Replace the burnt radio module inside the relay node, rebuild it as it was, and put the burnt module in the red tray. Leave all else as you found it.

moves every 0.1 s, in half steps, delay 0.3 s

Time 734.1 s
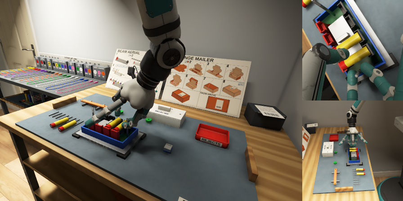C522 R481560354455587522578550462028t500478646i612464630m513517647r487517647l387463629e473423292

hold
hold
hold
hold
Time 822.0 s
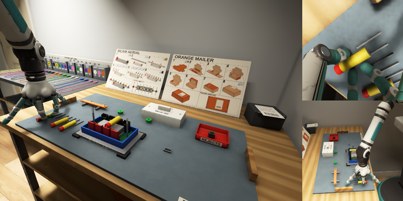C522 R396577384500600500590500455027t500479647i612463629m513517646r487517646l388464630e414440315

Rt500502499i501500500m499499500r500499500l499499499
Rt500506499m497496500r502497500
Rt500505500
Rt500504500m497496500r503497500l499500499
Rt500499500m497496500r503496500
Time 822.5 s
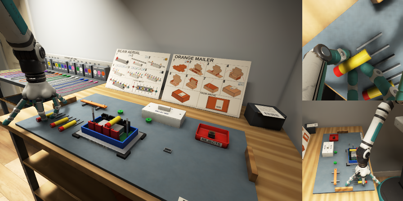C522 R396578384500600500590500455027t500479647i613463629m513517646r487517646l389464631e414441316

Rt500501499m499499499r500499500
Rt500506497i499500501m498496497r501497498l500500499
Rt500511495i496501504m497495496r502496497l502501502
Rt500511495i493502506m496493496r504494496l505502505
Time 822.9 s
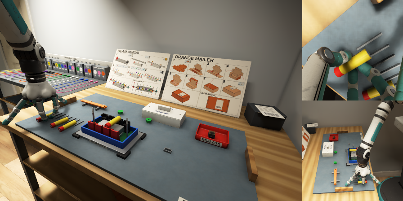C522 R396578384500600500590500455019t500482647i613463629m510514647r490515647l388464630e414441316

R501492497i493502506l506502505
R501484497i494502505l506502505
R501474497i494502505m497492496r502493496l505502504
R506466498i494502505l504501503
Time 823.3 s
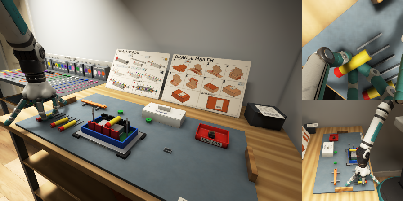C522 R396578384500600500590500455017t500484646i609464632m509514646r491514646l392465634e414441316

R515464494501500502500
R529466487501500504500
R556462479505500507500
R579454472506500511500
